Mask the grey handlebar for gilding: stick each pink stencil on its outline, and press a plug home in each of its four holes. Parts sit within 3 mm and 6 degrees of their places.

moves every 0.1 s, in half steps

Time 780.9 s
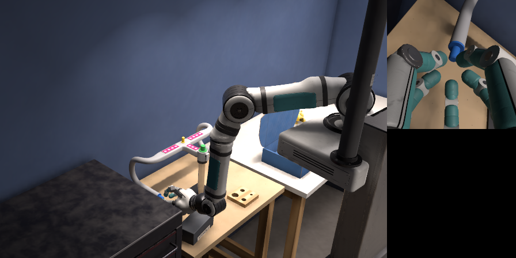C529 R485794639433541562574528561028t500478647i521494646m513517646r487518647l479493646e542667600

hold
hold
R513484491t500496500i503499500m502503500r498503500l497499500
R523470481t500493500i507498500m505506500r496506500l493498500
R529460474t500490500i510497500m506508500r494508500l490497500
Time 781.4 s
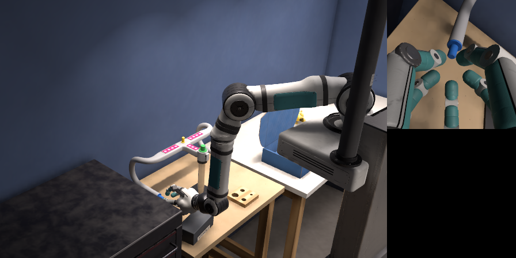C529 R487791637433541562574528561034t500475647i523492646m514520646r486520647l477492646e541664598

R531458473t500491500i510497500m506508500r494508500l490497500
R532454471
R533454473
R531452473
R531454475
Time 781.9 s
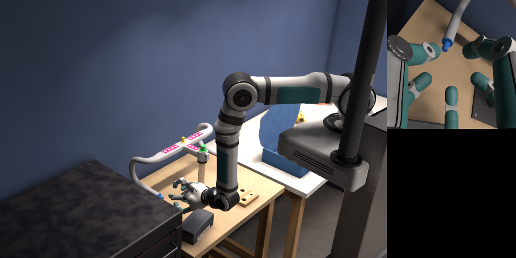C529 R496779629433541562574529561052t500466647i533489646m520527646r480528647l467489646e541651591

R526460477
R521468482
R513480491
hold
hold
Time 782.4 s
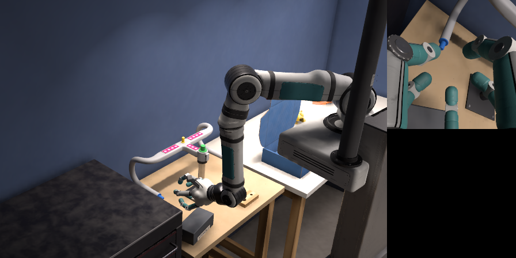C529 R500772626433541562574528561053t500466647i533489646m520527646r480528647l467489646e542645587

hold
hold
hold
hold
hold
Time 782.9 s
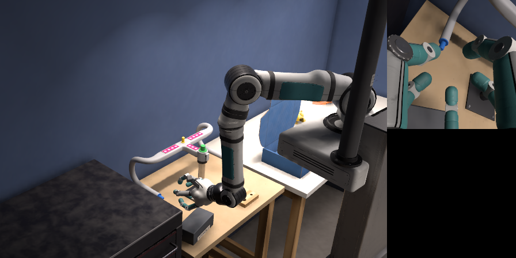C529 R500772626433541562574528561053t500466647i533489646m520527646r480528647l467489646e542645587

hold
hold
hold
hold
hold
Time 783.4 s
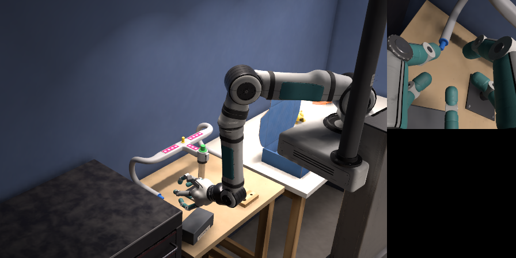C529 R500772626433541562574528561053t500466647i533489646m520527646r480528647l467489646e542645587

done
